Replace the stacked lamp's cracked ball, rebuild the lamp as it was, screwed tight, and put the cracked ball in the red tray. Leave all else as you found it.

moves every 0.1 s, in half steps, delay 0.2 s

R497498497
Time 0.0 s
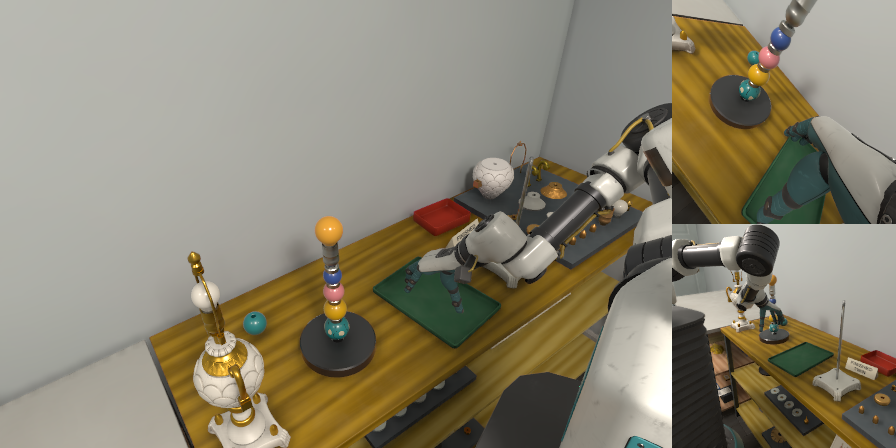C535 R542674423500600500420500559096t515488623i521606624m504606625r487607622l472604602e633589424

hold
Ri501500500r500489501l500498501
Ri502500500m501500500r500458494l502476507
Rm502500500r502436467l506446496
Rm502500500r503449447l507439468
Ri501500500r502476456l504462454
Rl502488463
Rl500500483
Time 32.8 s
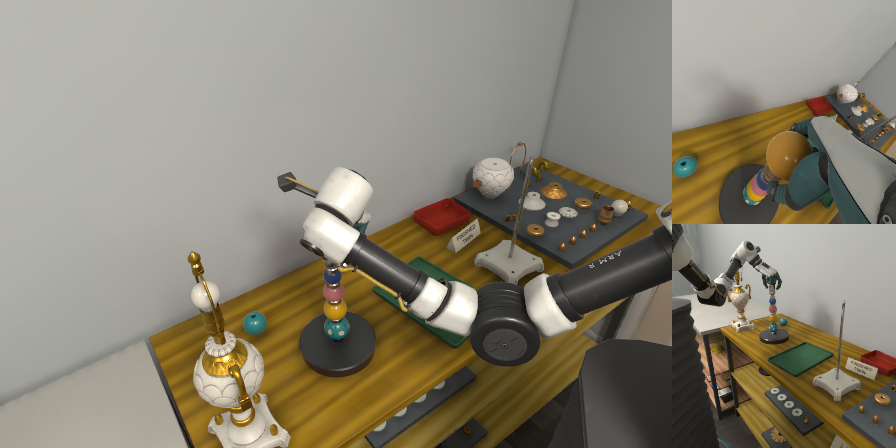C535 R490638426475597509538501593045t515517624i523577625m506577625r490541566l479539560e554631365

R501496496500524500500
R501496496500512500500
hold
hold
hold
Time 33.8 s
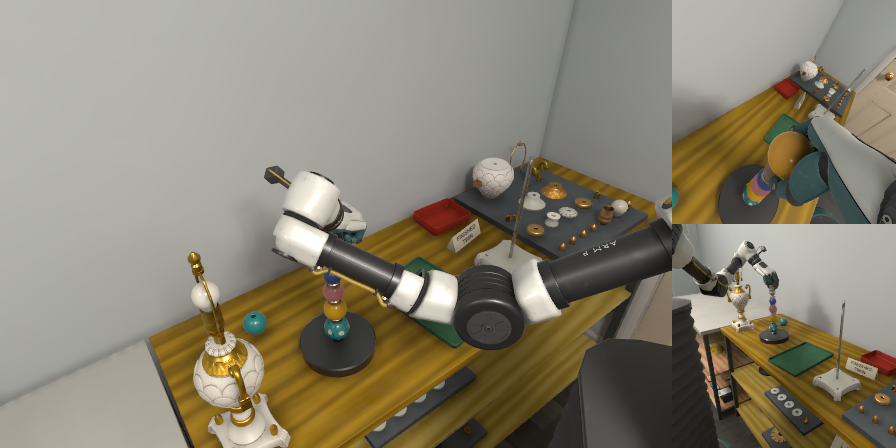C535 R490638426480597516563500578027t515525624i523567625m506567626r490541566l479539560e549624366

R501498499500466500500t501512497i499496498m500494497r500500498l500501498
R501496499500444500500t501522494i499492497m500491496r500500497l500500497
R501496501500426500500t501522493i499491497m499490496l501500497
R503496503501410501500t501522494i499490498m499488496r500500497l501500497
R502496504501400501500r500500497
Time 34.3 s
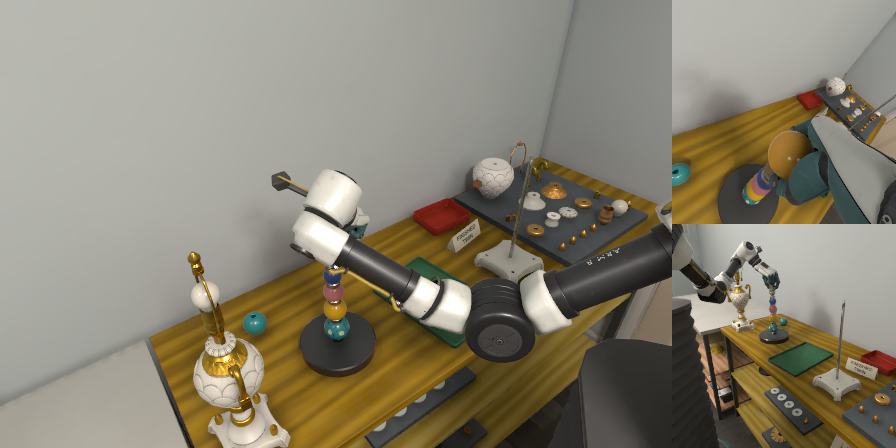C535 R490638426476597508534501594025t515526624i523566625m506566625r490541564l479539557e554630365

R500496503500398500500t501519495i499491498m500490497l500500498
R499496501500398500500t502521493i499490497m500489496r500500497l500500498
R499496501500398500500l500500498
R497496500500400500500r500501497l500501498
R497496500499402501500l500501498
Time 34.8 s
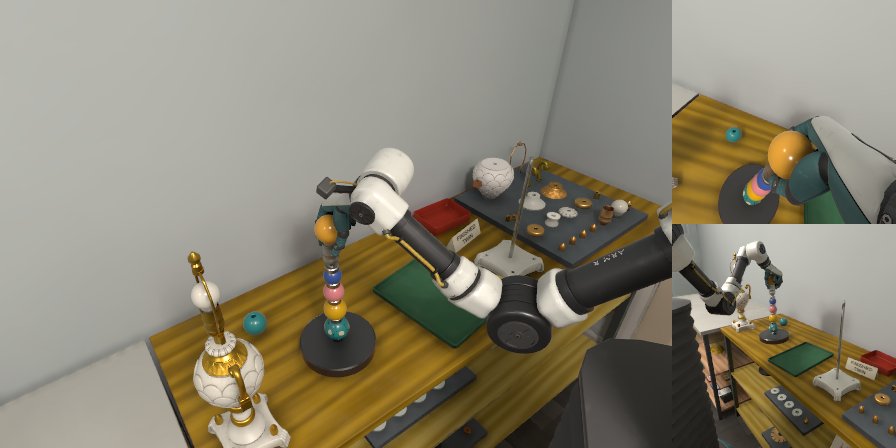C535 R490638426479597485444501583024t515526624i524565625m506565625r490540560l479539554e567639376

R496496499499400501500
R497496497499400501500t501521494m500490496r499501498l500501499
R496496496500400500500
R496496496500406500500
R498496496499418501500
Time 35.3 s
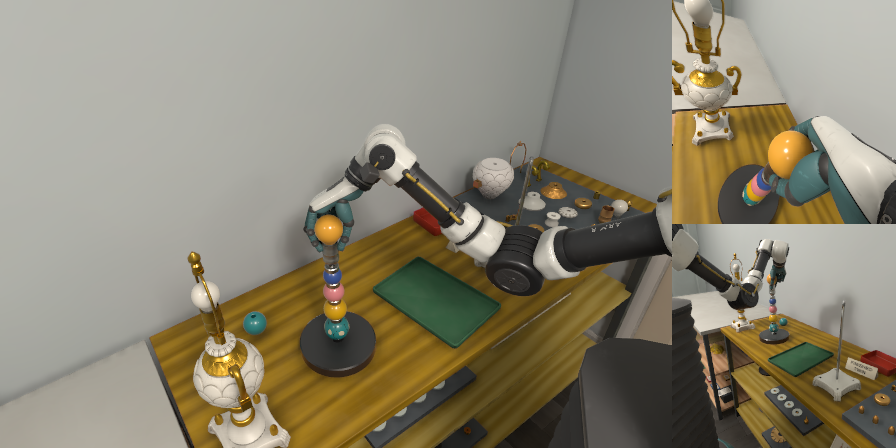C535 R489638426499597474400500504024t515526624i524565625m506565625r490542557l478541552e573631399

R500494494499432501500
R500494494500446500500
R501496496500462500500
R501496496500476500500
R501494496501488501500
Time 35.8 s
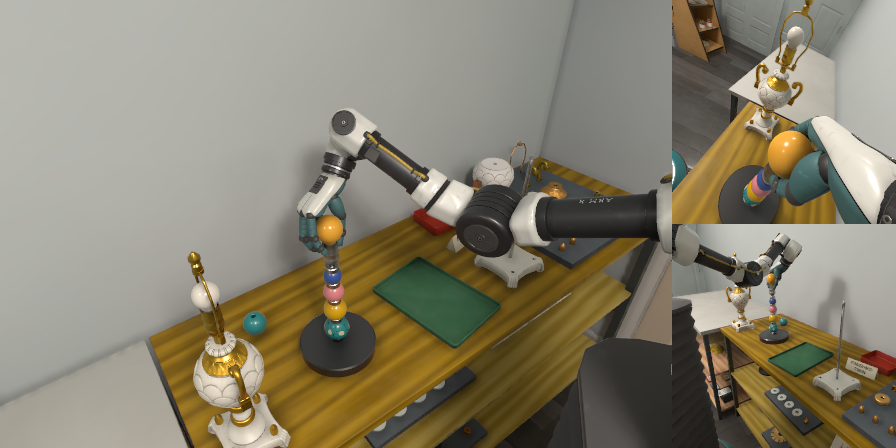C535 R489638426516596478419500442024t515525624i524565625m506565625r490542556l478541551e560613404

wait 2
R503496497500500500500
Rt500516496i499494498m500493498r500501499
R503496497500504500500t500507498i499497499m500497499
R503496497500512500500t500499500i500501500m500501500r500499500
R504496498500532500500t500497500i500503500m500503500r500499500
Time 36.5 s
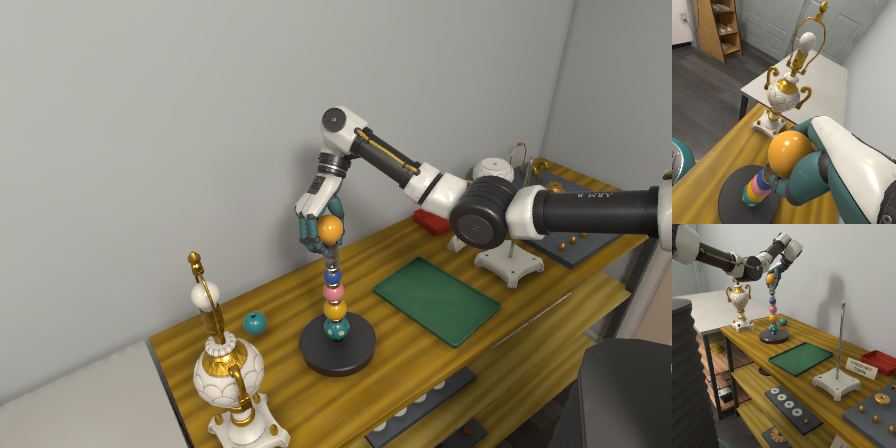C535 R489638426517596480424500435024t515525624i524565625m506565625r490542556l478541551e557608404

R504496498500554500500t500496500i500505500m500504500
R506496500500572500500t501491500i500511500m500511500r500499502l500500502
R507498498500586500500t500494500i500509500m500509500r500499506l500499503
R507498495500596500500r500500505l501498504
R505496494500602500500r500500503l501499505
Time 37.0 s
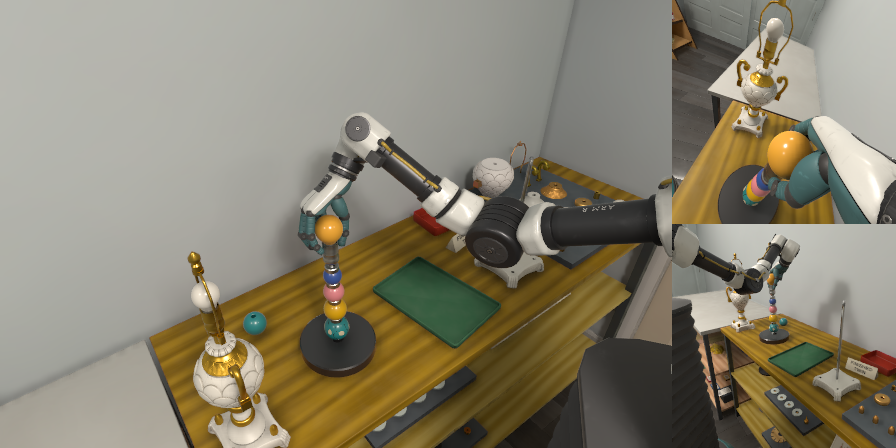C535 R489638426508597475405500468036t515520624i524571625m506571625r490541557l478541552e566621404

R504496496500602500500r500500502l500500503
R504496496500600500500r500500502l500500503
R503496494499598499500r500500502
R503498494500598497500r500500502
R504498493500598497500r500500502l501500501
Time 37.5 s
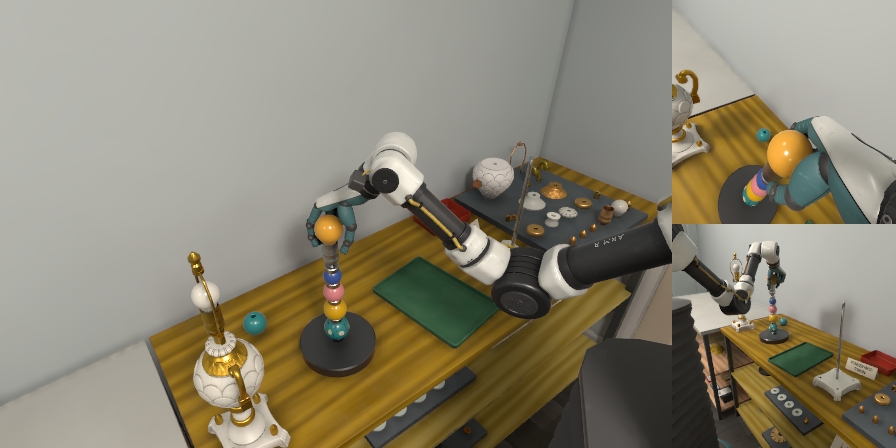C535 R490638426484596479418500558046t515516624i524577625m506577625r490541563l478540557e573638389

R502498491500602497500r500500502
R502498491500606497500
R500496492500602497500
R497496492500592497500
R498496493501576499500
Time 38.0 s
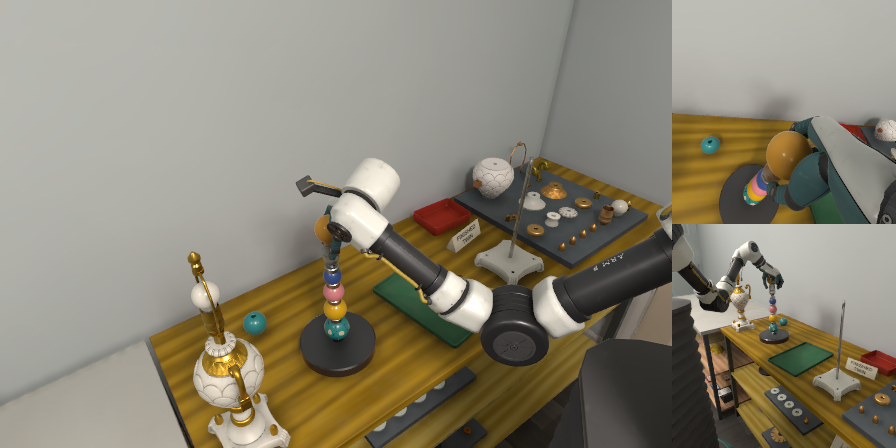C535 R490638426473596499500501600046t515516624i524577625m506577625r490541565l479539559e560636367

R500496494501558499500
R501496496501542499500
R503496494500528500500
R501496493499516499500
hold
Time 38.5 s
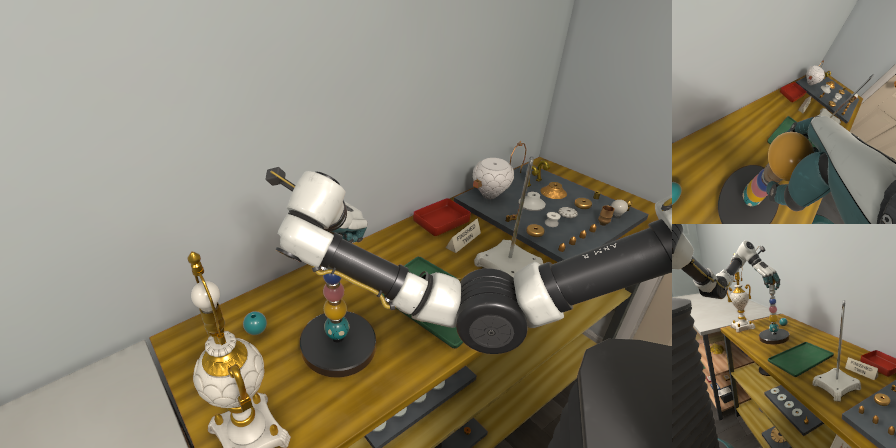C535 R490638426480597516561500579046t515516624i524577625m506577625r490541566l479539559e550625366

R500496497500500500500
hold
hold
hold
R501496499500496500500t500508501i500493501m500492500
R501496499501490501500t500512501i500489501m500488500
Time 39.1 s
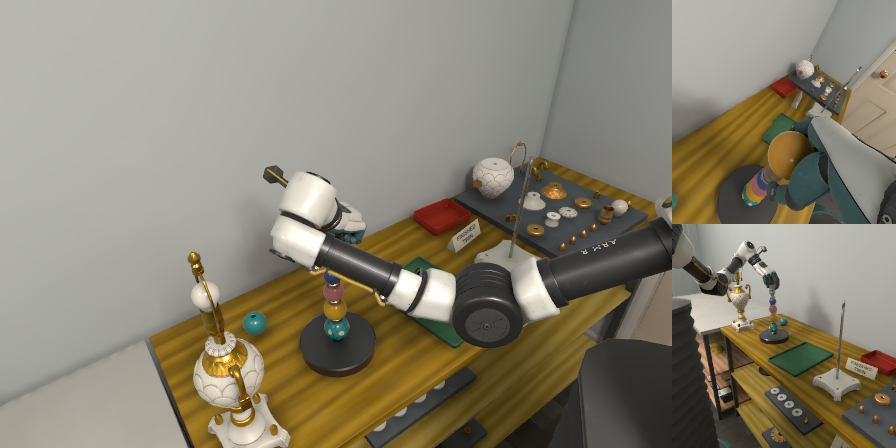C535 R490638426481597517567500575046t515516624i524577625m506577625r490541566l479539559e548623366

R503496497501490501500t500511500i500488500m500489500
R503496497500490500500t500503499i499499499m500499499
R503496500500480500500t501509497i499499498m500499498r500500498l500500499
R503496500500466500500t501517495i499496498m500495497r500500497l500500497
R504496501500446500500t502521494i499492498m500492497
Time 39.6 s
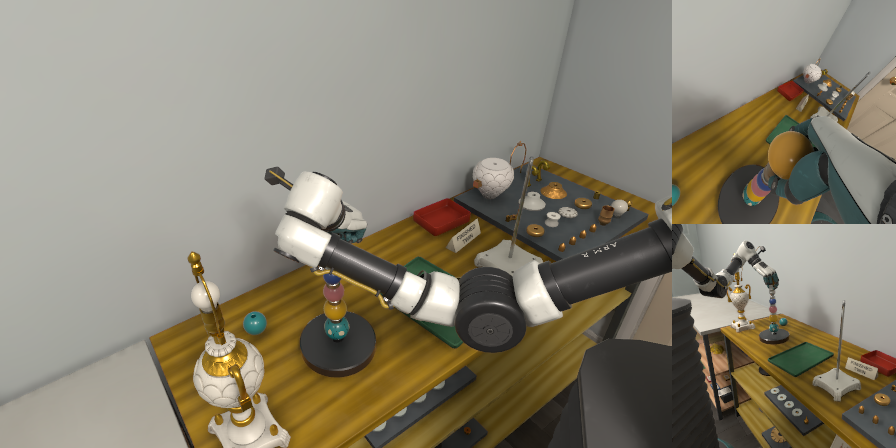C535 R490638426479597515560500580029t515524625i524568625m506567625r490541566l479539559e550625366

R506496503501426501500r500500497
R504496504501410501500t501521494i499491498m500491497r500500497l501501498
R503494506501400501500l501501498
R502494504501396501500r500500497l501501498
R502494504501396501500l500500498
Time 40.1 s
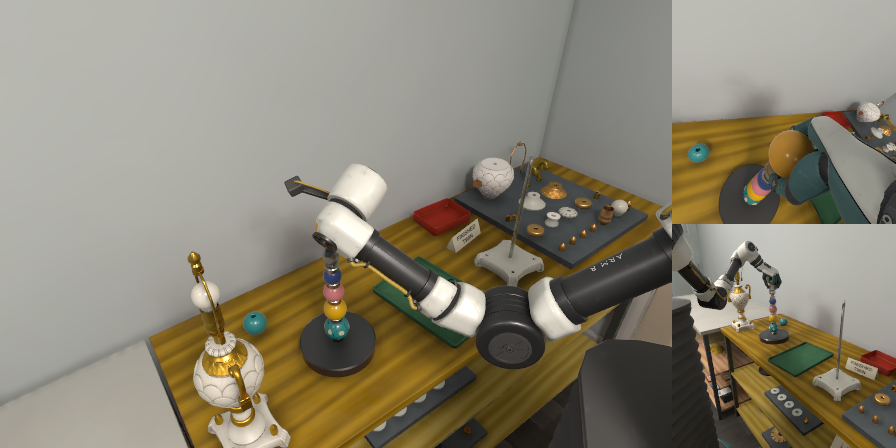C535 R490638426474597499499501600025t516526624i523566624m506566624r490540561l479540555e559635366

R499494504501398501500r500501497l500500498
R497494503500398500500
R499494501500402500500r500501498l500501498
R497496500501402501500
R496496499500400500500
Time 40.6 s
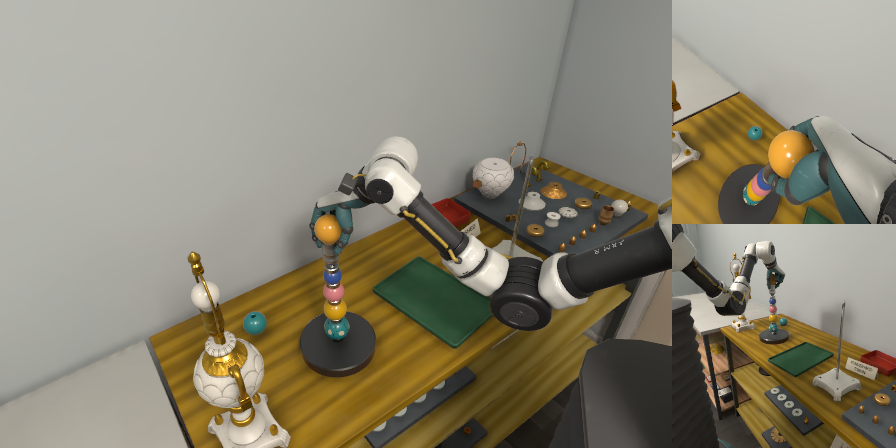C535 R490638426488597477413500549025t517526624i524566624m506566624r490541557l479541552e573637392

R496494499499398501500t500521493r499501499
R497494497499406501500
R497494497499416501500
R498492496499430501500
R498490496501446501500
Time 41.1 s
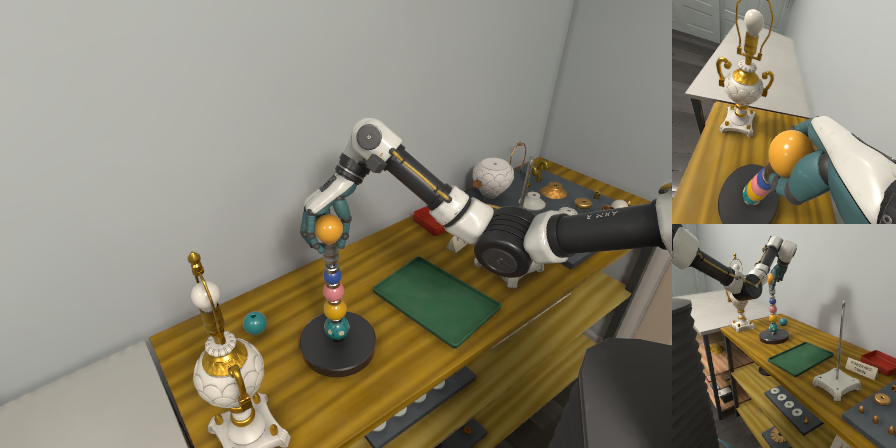C535 R489638426508597475404500471024t517527624i524566624m506566624r490542556l478541551e568624403

R500490497501460501500
R500488497500474500500
R500488497500488500500
Rt499520494r500501500
hold
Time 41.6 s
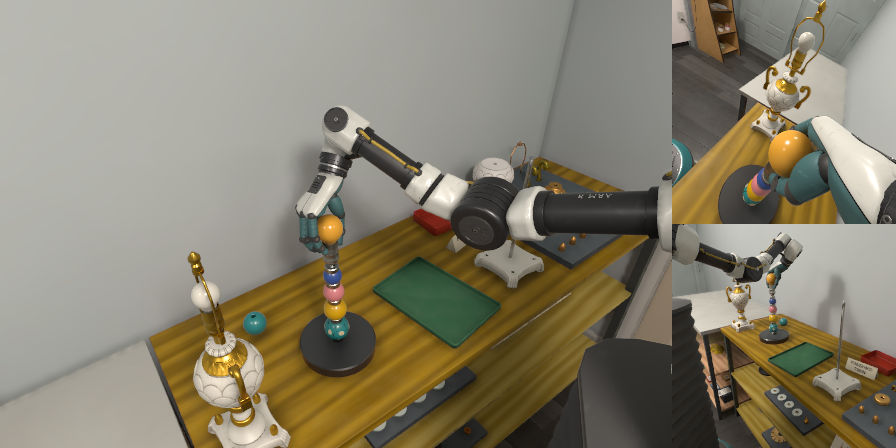C535 R489638426517596480424500435024t516527624i524566625m506566624r490542556l478541551e557609404

hold
R500488497501506501500t499512497i499495499m500495499
R500488497500516500500t500502500i500499500m500499500
R501490499500536500500t501498500i500502500m500502500r500499500
R503490500500558500500t501497500i500504500m500504500
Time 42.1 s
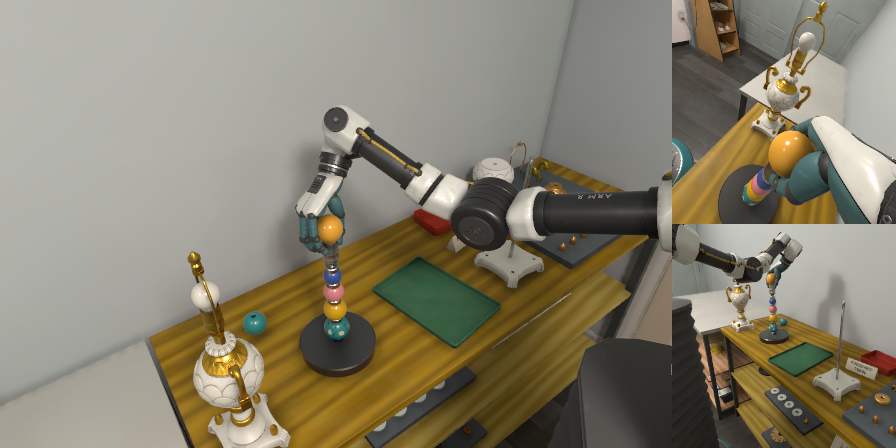C535 R489638426516597480422500437025t515526624i524567625m506566625r490543556l478541551e557609404

R507494498500578500500t501493500i500508500m500509500r500499501l500499501
R508498497500588500500t500492500i500508501r500499504l500499504
R507500495499596501500t499494500m500506500l500499503
R504500496499604501500t499498500r500499507l501499506
R504500496500604500500
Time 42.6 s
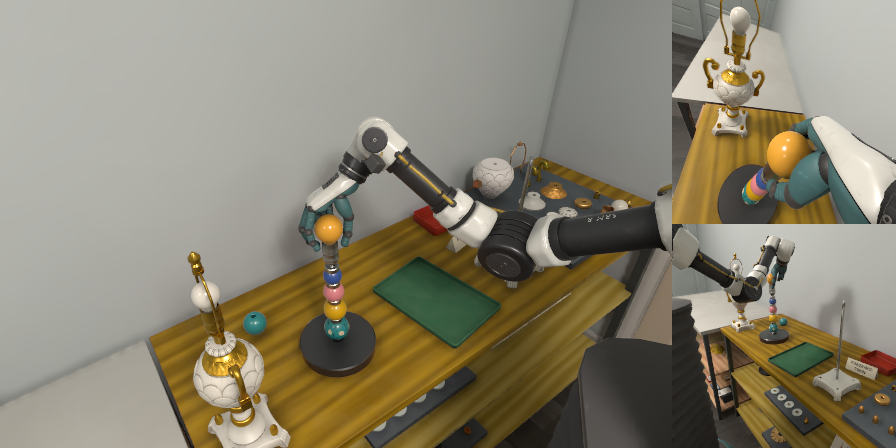C535 R490637426498597474400500507044t516517624i524576626m506575625r490541560l478540554e573630401

R504498496499600499500r500499505l501499504
R504498493499598499500r500500502
R504498493500598497500
R504500493500598497500
R502500491500604497500
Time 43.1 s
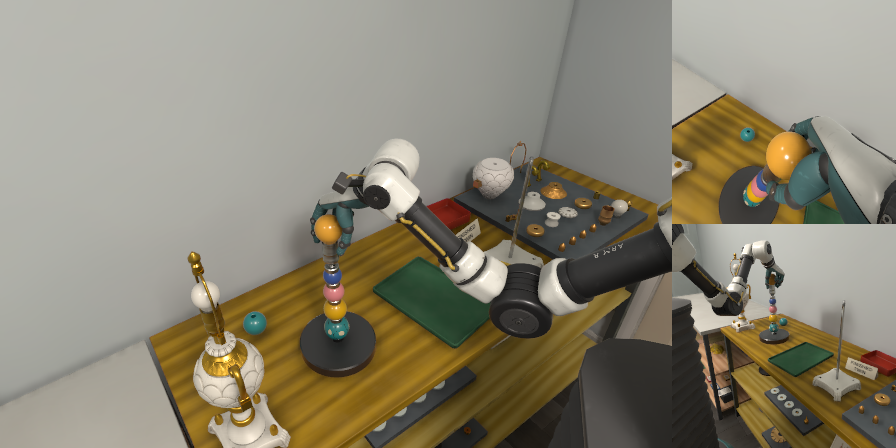C535 R490637426478596484440500580045t515517624i524576626m506576625r490540566l479539559e570639383

R501500490500608497500
R500500492500600497500
R500498492500588497500
R500498492501572499500
R500496494501556499500
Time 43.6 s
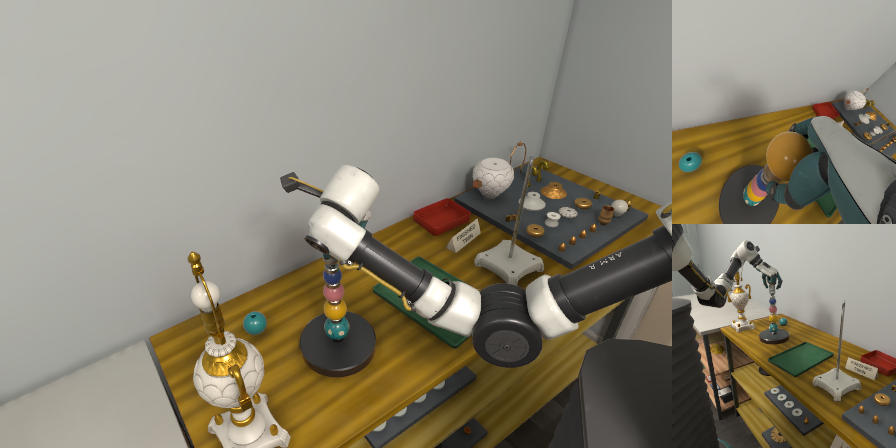C535 R490638426475596507530501595045t515517624i524576626m506577625r490540566l479539559e557633365

R501496496499540499500
R501496496499526501500
R501496496500512500500
hold
hold
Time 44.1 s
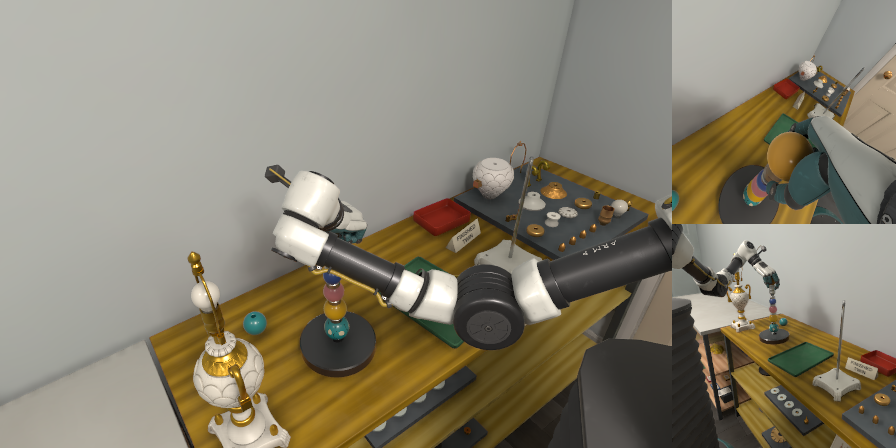C535 R490638426480597517566500575045t515517624i524576626m506577625r490540566l479539559e549623366

hold
R500498497500496500500t500511500i500488500m500490501
R500498497500492500500t500512500m500489501
R500498497500490500500t500511500i500493499m500489500
R501496499500488500500t500499500i500498500
R501496499500480500500t500507498i499495499m500497498
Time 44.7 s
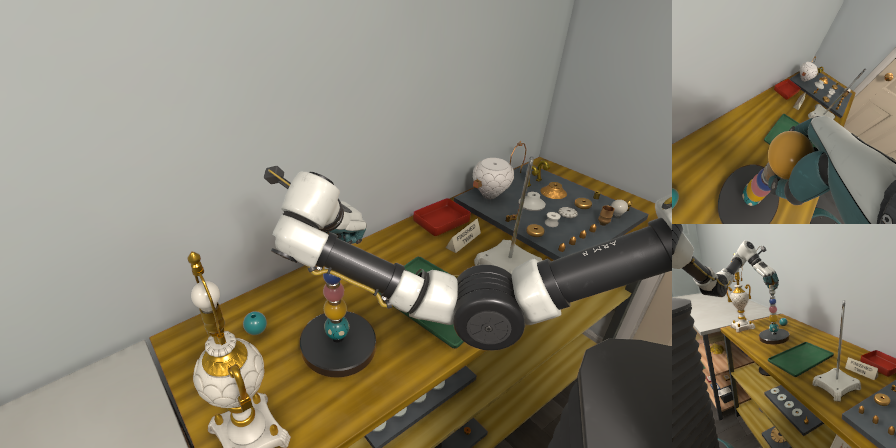C535 R490638426480597516563500577028t515524625i524567626m506568626r490540566l479539559e549624366

R501496499500466500500t501516495i499490498m500494497r500500497l500500498
R503496500500444500500t501517495l501500497
R503496500501426501500t501517496i499491498m500493498r500500497
R501496501501412501500r500500497l501501497
R501496501500402500500t502517496
